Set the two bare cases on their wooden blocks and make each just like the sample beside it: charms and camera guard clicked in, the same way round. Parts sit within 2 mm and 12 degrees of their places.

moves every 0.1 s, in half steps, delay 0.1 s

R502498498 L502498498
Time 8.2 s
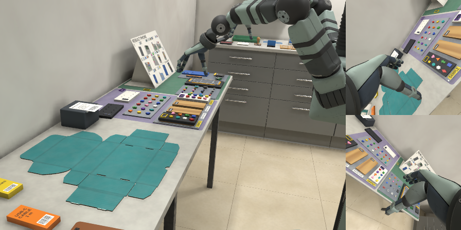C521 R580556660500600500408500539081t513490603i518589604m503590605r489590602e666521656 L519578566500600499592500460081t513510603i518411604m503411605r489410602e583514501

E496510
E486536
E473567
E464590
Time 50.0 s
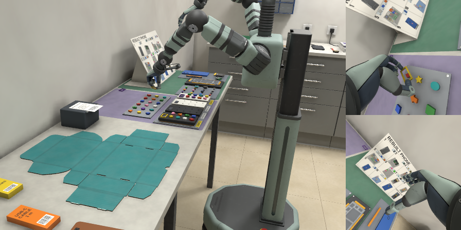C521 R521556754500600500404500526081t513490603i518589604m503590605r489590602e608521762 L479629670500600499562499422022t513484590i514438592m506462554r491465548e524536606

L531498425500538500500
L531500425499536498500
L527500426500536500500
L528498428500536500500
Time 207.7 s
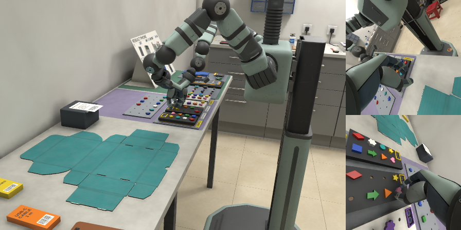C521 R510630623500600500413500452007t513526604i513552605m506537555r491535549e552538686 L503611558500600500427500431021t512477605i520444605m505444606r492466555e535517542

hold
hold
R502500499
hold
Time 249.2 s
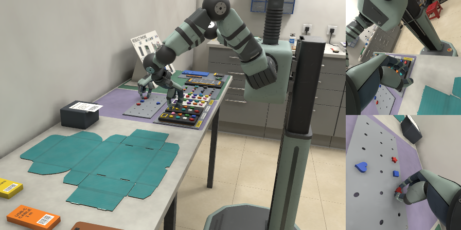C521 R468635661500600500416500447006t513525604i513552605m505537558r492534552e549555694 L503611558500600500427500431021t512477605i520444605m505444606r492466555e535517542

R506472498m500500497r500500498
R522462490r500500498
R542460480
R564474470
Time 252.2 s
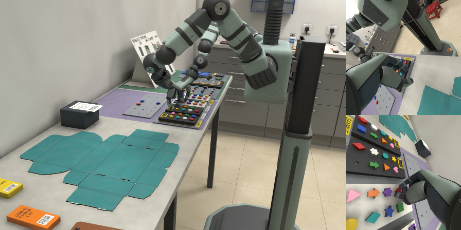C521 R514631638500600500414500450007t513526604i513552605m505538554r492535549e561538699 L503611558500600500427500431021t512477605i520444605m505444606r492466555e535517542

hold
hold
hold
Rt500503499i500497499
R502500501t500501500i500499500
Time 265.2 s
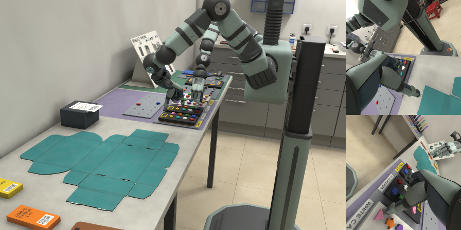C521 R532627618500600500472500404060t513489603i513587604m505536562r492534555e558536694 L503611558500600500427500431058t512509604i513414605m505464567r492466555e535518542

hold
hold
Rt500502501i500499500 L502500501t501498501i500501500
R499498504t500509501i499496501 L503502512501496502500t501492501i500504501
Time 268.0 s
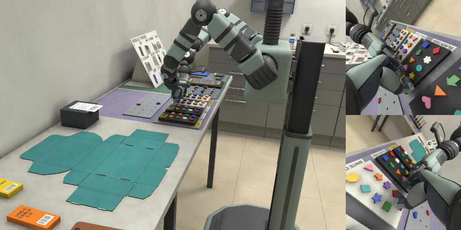C521 R515628637500600500473500404010t515522591i515552592m505536562r492534555e561540702 L507629614500600500473500404008t515477591i515449592m505464562r492466555e526525564

R497506503t500503499i500495500 L502502499t500496500i501505500
R501502502t500504500i501495500 Lt500496500i501505500
Rt500504500i501495500 Lt500496500i501505500
Rt500504500i501495499 Lt500496500
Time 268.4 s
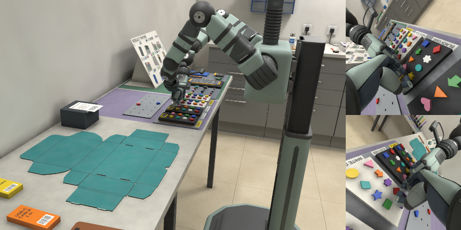C521 R514629638500600500473500404004t515525590i515547592m505536562r492534555e561541702 L507630615500600500472500404002t515473591i516454592m505464562r492466555e526525565

Rt500504500 Lt500496500
Rt500504500i500498500 Lt500496499i500501499
Rt500504500 Lt500495499
Rt500505500 Lt500495500
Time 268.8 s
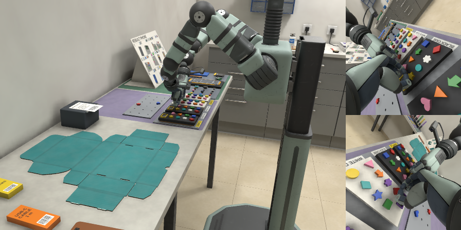C521 R514629638500600500473500404000t515530591i516543591m505536562r492534555e561541702 L507630615500600500472500404000t515469591i516457592m505464562r492466555e526525565

Rt500505500
Rt500505500 Lt500500499i500501499
Rt500502498i500497498m500500499r500500499 Lt500498498i500504498m500500498r500500499
Ri501496498m500500498r500500498 Lr500500498
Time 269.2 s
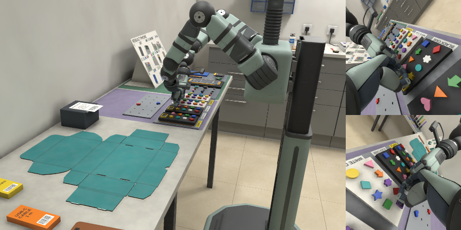C521 R514629638500600500473500404000t514534591i516544592m505536562r492534555e561541702 L507630615500600500472500404000t514467591i516457592m505464562r492466555e526525565

R501498498t501502498m500500497r500500497 L501498498m500500497r500500497
hold
Rm500500498r500500498 Lm500500498r500500498
Rt500503499m500500498r500501498 Lm500500498r500499498
hold
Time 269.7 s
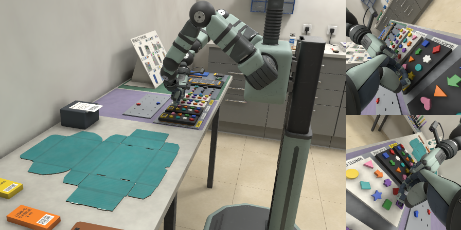C521 R514629638500600500473500404000t515533591i517542592m506536559r492534552e561541701 L507630614500600500472500404000t514467590i516458591m505464558r492466552e526525564

R502502499m500501499 Lt501498499i501502499
R500508500
R500512500t501502498i500498498
R502510499 Lt500499499i500502499
R502514499
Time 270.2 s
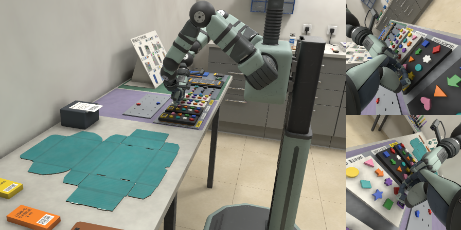C521 R514631638500600500473500404000t514533591i517542592m505537558r492535551e560542701 L507630614500600500472500404000t515467590i517458591m505464558r492465551e526525564

R504520499t500502499
R502520499 L502502499
R504526501t500503499 L501508498
R504528501t500504499i500497499m500500498r500500499 L499512498498498501500
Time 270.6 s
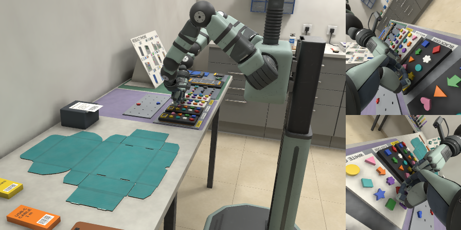C521 R514633637500600499473499404000t515533589i517542590m506537558r492535551e559543701 L507630614500600500472500404000t514467590i516458591m505464558r492465551e526526564

R503526503i500497500r500500498 L498514499
R503518503m500500498 L498516501500500500500
R503506503m500500498 L499520498
R507494502 L500520500
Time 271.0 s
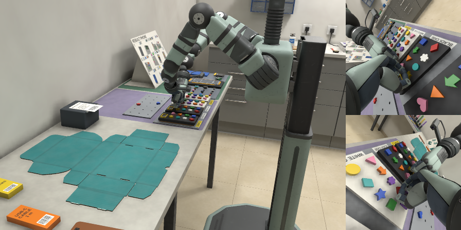C521 R514633637499600499473499404000t514533588i517541589m506537556r492535549e559544701 L507633614500600499473499404000t514467590i516458591m505464558r492465551e524528566

R512484499r500501499 L499526498t500497499i500502499
R523482494t501505499e513490511 L501528496m500499499r500500499
R537490490 L501526496i500502501
R535500490 L499518496t501496501m500499499
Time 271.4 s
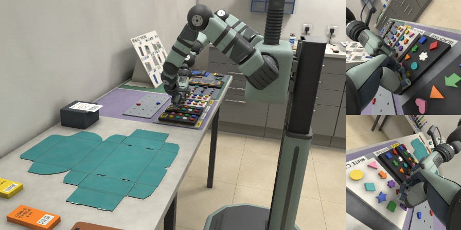C521 R517631637500600500473500404000t514533590i516542591m506537554r492536548e561542702 L507634615500600501473501404000t514468588i517459589m505464557r492465551e523529566

R517506495 L501504496m500500499
R504512499 L503494495
R502518499 L509484495
R504520499t500502499i500498499 L524480491
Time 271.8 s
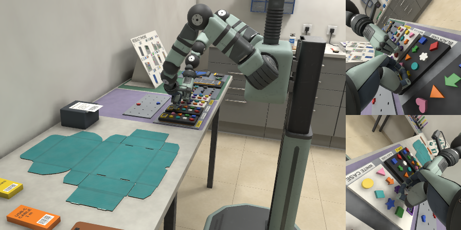C521 R521633636500600500473500404000t514534590i516542591m506537554r492536548e561542703 L507634614500600500473500404000t514467590i516458591m505463556r492465550e525527565

R504526501t501504498i501496498 L542488486
R504530501 L538500487
L517508495
R507520502i500497500 L502514499
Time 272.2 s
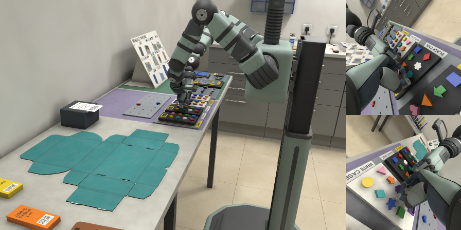C521 R520634636499600499473499404000t515533588i517541589m506537554r492536548e561543703 L514632612500600500473500404000t514467590i516458591m505463556r492465550e527524565

R507506502 L498520499
R509494502 L499522498i500502499
R512486499 L501526498i500502499
R523482494 L501528496
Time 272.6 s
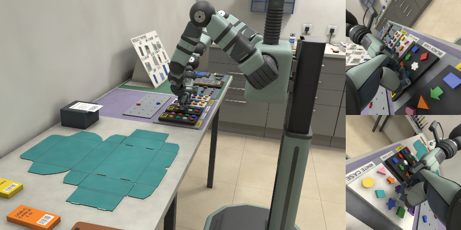C521 R521633636500600500473500404000t514533590i516542591m506537554r492536548e561542703 L514634613500600500473500404000t514467589i516459590m505463556r492465550e526526565

R537488490
R535500490 L501518496
R517508495 L501506496
R504512499 L505494495
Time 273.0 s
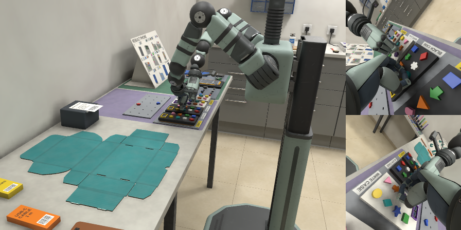C521 R528631634500600500473500404000t515533590i516542591m506537554r492536548e564540704 L514634613500600500473500404000t514468589i516459589m505463556r492465550e526526565

R501518498 L509484495
R503522497t500503499i500498499m500500501r500499501 L525482493
R506526500t500504499i500497499 L544488488
R506528500 L538498487
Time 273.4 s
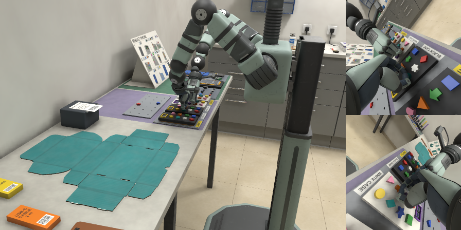C521 R528633634499600499473499404000t514533589i516541590m506537555r492535549e562541704 L518631612500600500473500404000t515467590i516458591m505463556r492465550e529522565

R504528501 L517508493
R504520501t501505500m500500499r500501499 L501516498
R504508501e499508502 L498520499
R508496500 L499520498i500502499
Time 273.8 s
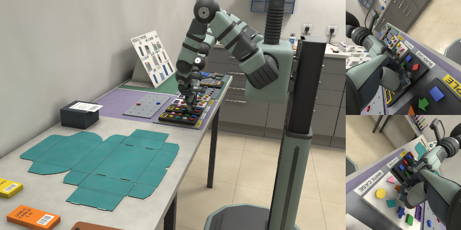C521 R528633634500600499473499404000t514533589i516541590m506537555r492536549e563541704 L521634610500600500473500404000t515467590i516458591m505463556r492465550e528523565

R514486498 L501524496i500503499
R523482494 L501528496
R537490490i501496498
R535500490 L501518496i500502501
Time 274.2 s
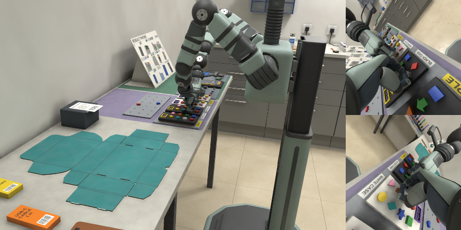C521 R531631633500600500473500404000t514533590i516542591m506537554r492536548e564540704 L521634611500600501473501404000t515468588i517459589m505463556r492465550e527524565

R517508495 L501506496
R504514499 L503494495
R501518498 L509484493
R503520497t501503499i500498499 L524482491
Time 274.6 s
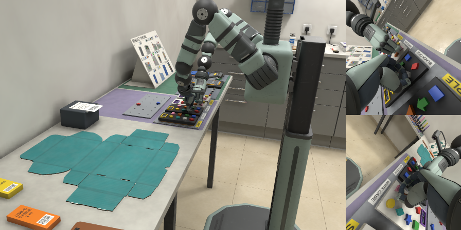C521 R535633632500600500473500404000t515533590i517541591m506537554r492536548e564540705 L521633610500600500473500404000t515467590i516458591m505463556r492465550e529522565

R504528499t501505498i500497498m500500501r500499501 L542488486
R504530501i500497499 L538500487
L517508493
R502520501r500500499 L501516498
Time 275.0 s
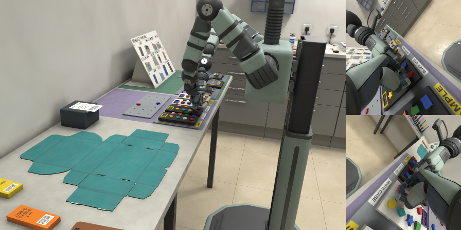C521 R535634632499600499473499404000t514532588i517541589m506537555r492535549e564541705 L529632608500600500473500404000t515467590i516458591m505463556r492465550e530520564

R502506501m500500499 L498520499
R504494505 L500522500
R505486511 L499526498
R508484527 L499528496
